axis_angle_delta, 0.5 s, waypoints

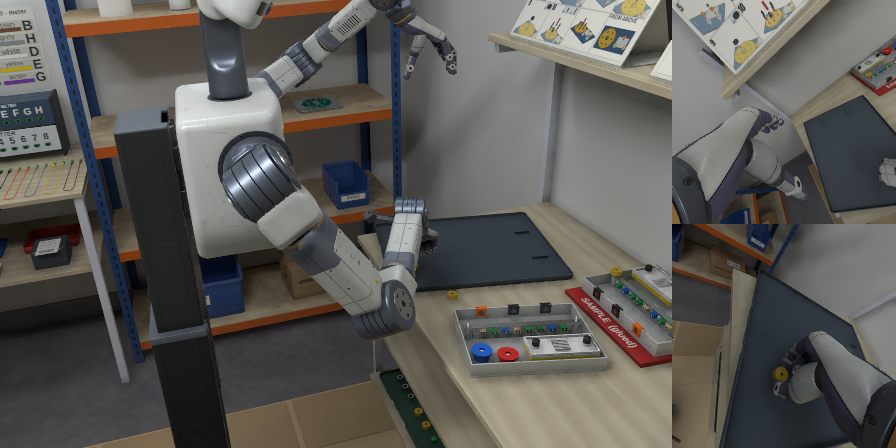R 457 154 20, 0 -1 -100, 51 86 -1, 9, tips 15 30 124, 16 63 125, 7 43 71, -10 40 63, -21 39 57. L 551 297 464, 0 0 -100, -100 0 0, 96, tips 15 12 123, 21 -106 124, 4 -106 125, -13 -107 122, -28 -104 102. Base. Camera -8 -1138 814, 19 88 -44, 97 -23 -6

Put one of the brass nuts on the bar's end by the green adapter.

right position: 1.3 -2.0 6.8; rotation: 0.13 -0.05 -0.99 0.8; gripper: 0.0; thumb: 0.1 1.0 -0.3; index: 0.1 -0.9 -0.3; middle: 0.0 0.0 -0.5; ring: 0.0 0.0 -0.4; little: 0.0 0.0 -0.3
left position: 0.0 0.0 0.0
base: 0.0 0.0 0.0
